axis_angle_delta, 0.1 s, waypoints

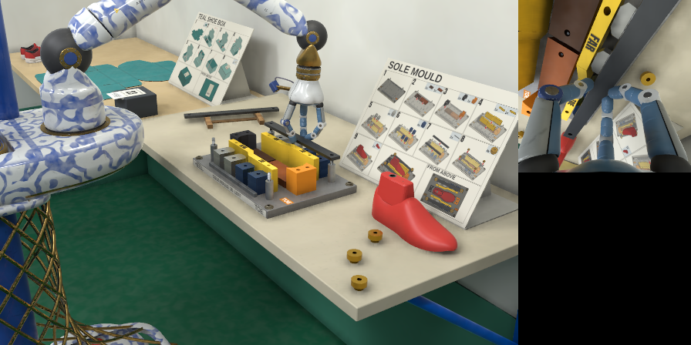R 566 -206 910, -11 -1 -99, 99 -1 -11, 19, tips 0 -26 146, 8 10 142, -9 10 142. Base. Camera -334 -1479 1487, 48 78 -40, 85 -52 -1

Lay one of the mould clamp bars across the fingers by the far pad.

position: 0.0 0.0 0.1; rotation: -1.00 -0.02 0.04 0.5; gripper: 0.4; thumb: 0.0 1.0 -0.4; index: 0.1 -0.4 -0.1; middle: -0.1 -0.4 -0.1
base: 0.0 0.0 0.0
